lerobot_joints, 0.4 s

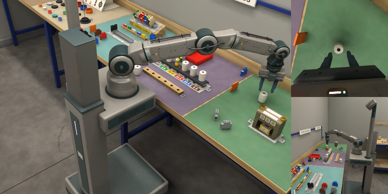R joints 36 70 -4 32 4 77 -71, 639 -432 89, 1 0 -100, 55 -84 1, 47. Torso joints 531. Base. Camera -617 -948 968, 52 59 -62, 77 -64 3
{"j1.pos": 35.8, "j2.pos": 70.4, "j3.pos": -3.9, "j4.pos": 32.3, "j5.pos": 4.1, "j6.pos": 76.8, "j7.pos": -71.1, "grip.pos": 43, "t1.pos": 531.2, "forward.pos": 0.0, "left.pos": 0.0, "turn_left.pos": 0.0}

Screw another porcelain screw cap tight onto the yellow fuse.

{"j1.pos": 35.8, "j2.pos": 70.5, "j3.pos": -3.9, "j4.pos": 32.2, "j5.pos": 4.1, "j6.pos": 76.9, "j7.pos": -71.1, "grip.pos": 43, "t1.pos": 531.1, "forward.pos": 2.9, "left.pos": 0.0, "turn_left.pos": 0.0}
